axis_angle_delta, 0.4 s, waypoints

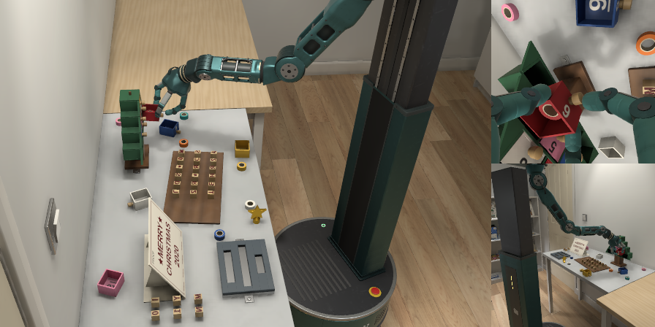R 565 -344 151, 47 -10 -88, -24 94 -23, 43, tips 0 -35 152, 17 10 148, -30 18 152. Base. Camera 1008 1151 1228, -35 -68 -64, -90 43 4

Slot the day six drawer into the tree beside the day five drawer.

position: 2.0 0.0 1.0; rotation: 0.19 0.80 -0.58 8.7; gripper: 2.8; thumb: 0.0 1.1 -0.3; index: -0.1 0.0 0.0; middle: 1.4 -0.8 -0.4
base: 0.0 0.0 0.0
